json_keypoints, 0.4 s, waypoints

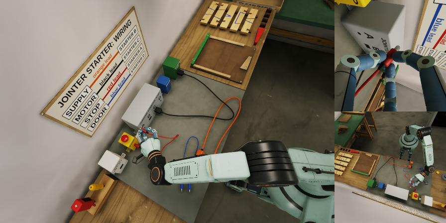R 697 174 181, 77 -49 -41, 11 -52 84, 14, tips 0 -16 146, 11 7 145, -14 8 146. Base. Camera 415 275 908, 29 -31 -91, -87 -48 -11
{"arm": {"points": [604.1, 232.7, 229.7, 694.9, 182.8, 166.7, 698.7, 164.9, 195.6], "thumb": [0.0, -16.1, 145.6], "index": [10.9, 6.6, 145.2], "middle": [-14.2, 8.5, 146.1]}, "base": [0.0, 0.0, 0.000]}

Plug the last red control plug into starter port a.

{"arm": {"points": [654.2, 225.7, 218.3, 753.6, 186.3, 162.9, 758.6, 178.9, 180.7], "thumb": [0.0, -13.8, 144.6], "index": [9.9, 5.6, 144.2], "middle": [-11.2, 3.5, 144.2]}, "base": [0.2, 0.0, 0.000]}
